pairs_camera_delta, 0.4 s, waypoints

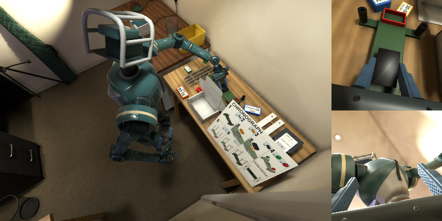R 2 142 949, 12 -86 -49, 53 -37 77, 110. L 433 -177 1187, 41 86 30, -88 46 -11, 40. Base. Camera 1896, -13 -47 -87

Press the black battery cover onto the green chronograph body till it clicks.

R: position x=+0 y=+0 z=+0 | L: position x=+3 y=+5 z=+9 rotation rx=+0.1 ry=-0.2 rz=+0.1 grip=-10 | base forward=+0 left=+0 turn_left=+0.0
